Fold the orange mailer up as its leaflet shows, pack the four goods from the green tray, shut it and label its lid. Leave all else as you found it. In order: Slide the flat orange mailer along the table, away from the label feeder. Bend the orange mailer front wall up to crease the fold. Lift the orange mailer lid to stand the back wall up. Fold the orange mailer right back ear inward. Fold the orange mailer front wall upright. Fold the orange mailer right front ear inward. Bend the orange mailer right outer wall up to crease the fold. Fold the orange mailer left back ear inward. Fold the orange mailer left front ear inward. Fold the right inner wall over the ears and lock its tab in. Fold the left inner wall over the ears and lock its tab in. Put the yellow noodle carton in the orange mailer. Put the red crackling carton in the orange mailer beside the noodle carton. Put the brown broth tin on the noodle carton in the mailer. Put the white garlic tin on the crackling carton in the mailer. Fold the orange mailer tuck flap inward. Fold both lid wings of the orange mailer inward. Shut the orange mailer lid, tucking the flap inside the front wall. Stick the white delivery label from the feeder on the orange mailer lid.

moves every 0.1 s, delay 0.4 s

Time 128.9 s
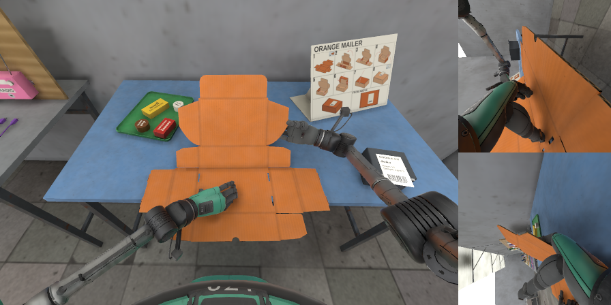C551 R541604364411459481462546580096t515488623i521606624m504607625r487607622l471605602e586584274 L490643323504563577400506501086t506502624i514400624m503401625r488399622l472400605e403594232 E500548

R502497446525495489500i500501500e531498454 Li507501501
R501504443523497488500
R500509442522499487500r500498500
R499515446521500488500
R499519453519500490500m500501500l499501499 Lt509503501
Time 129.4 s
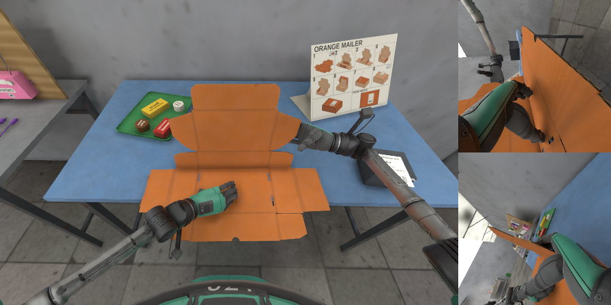C551 R541600341411487457455517588096t515488623i521605624m504606625r488608621l472604603e597587259 L490642323504563577400506501087t506502624i514400624m503401625r488399622l472400605e403594233 E500548

R499523462516500493500r500498501
R500524470513500496500l499502499e501498470 L498514501
R500518482509500498500
Rl499503498
hold
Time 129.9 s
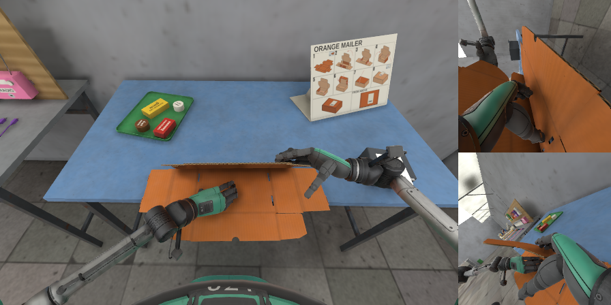C551 R541607312413526458455490589096t515488623i521606624m504606625r488607621l472603603e609583229 L490642324504563577400506501087t506502624i514400624m503401625r488399622l472400605e403594233 E500548

Rl501500500
R500501502l500501500
hold
hold
hold
